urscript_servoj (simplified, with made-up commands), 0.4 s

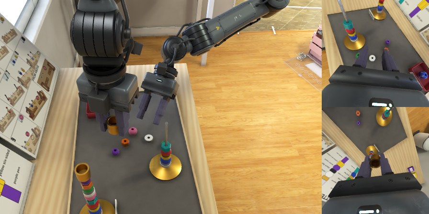R joints 127 19 -141 86 -54 37 -165, 573 -212 285, 0 0 -100, 67 74 0, 29. L joints 50 32 -93 114 -8 -45 -113, 419 -80 97, 51 -60 -62, -76 -65 0, 41. Torso joints 530. Base. Camera 973 -292 738, -64 29 -71, 41 91 0
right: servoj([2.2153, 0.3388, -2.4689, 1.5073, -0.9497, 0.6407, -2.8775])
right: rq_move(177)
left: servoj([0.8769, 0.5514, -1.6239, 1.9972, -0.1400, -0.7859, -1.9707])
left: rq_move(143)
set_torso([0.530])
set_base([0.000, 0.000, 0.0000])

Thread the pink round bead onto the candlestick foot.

right: servoj([2.2151, 0.3380, -2.4686, 1.5059, -0.9495, 0.6411, -2.8776])
right: rq_move(255)
left: servoj([0.8013, 0.4980, -1.7552, 2.0010, 0.1220, -0.8515, -2.1513])
